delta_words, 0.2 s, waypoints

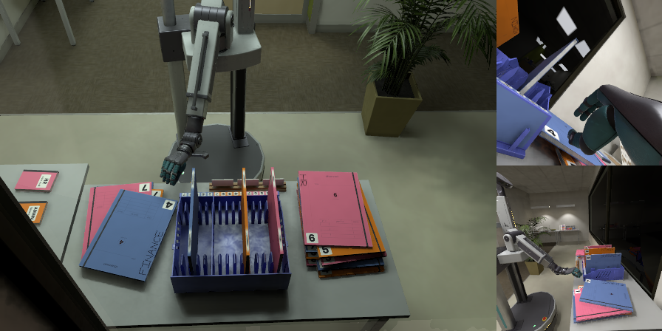R -266 1263 984, -28 55 -79, -18 -83 -52, 26, tips 15 27 122, 21 68 123, 4 68 123, -12 69 120, -28 72 108. Base. Camera 1359, 2 76 65, 100 -3 0

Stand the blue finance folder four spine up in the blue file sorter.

R left 12 down 25 near 21 ccw 11 close 1t500500500r500500500l500500500 B500500500
